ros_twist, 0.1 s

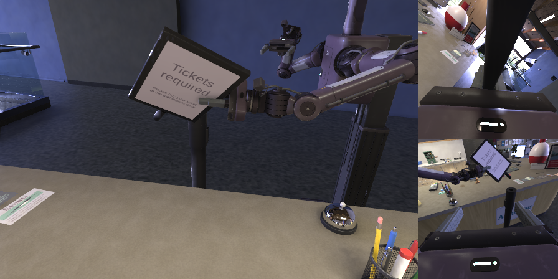R 362 34 1236, 33 91 -24, 94 -34 0, 110. L 573 578 1168, 99 12 6, 5 -78 62, 16. Camera 418 1261 1363, 18 -89 -42, -98 -20 -1

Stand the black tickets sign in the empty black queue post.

right_twist: {linear: {x: 0.000, y: 0.000, z: 0.000}, angular: {x: 0.00, y: 0.00, z: 0.00}}
right_gripper: {position: 0.110}
left_twist: {linear: {x: 0.008, y: -0.063, z: 0.116}, angular: {x: 0.44, y: 0.29, z: -0.45}}
left_gripper: {position: 0.000}
